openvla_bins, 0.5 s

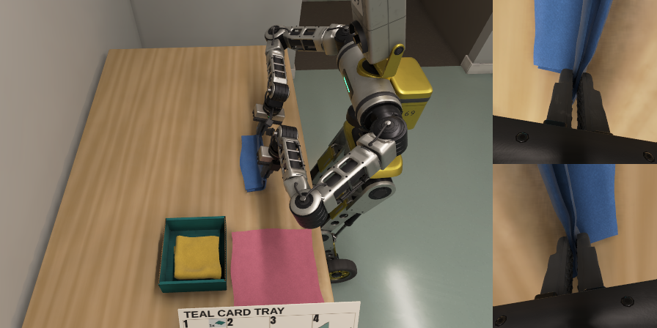R 56 -128 1441, -28 60 75, -96 -13 -26, 7. L 68 35 1314, -28 60 75, 96 13 26, 7. Base. Camera 1128, 0 -61 -79

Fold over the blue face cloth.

160 143 149 127 104 147 10 160 143 148 126 105 146 11 128 128 128
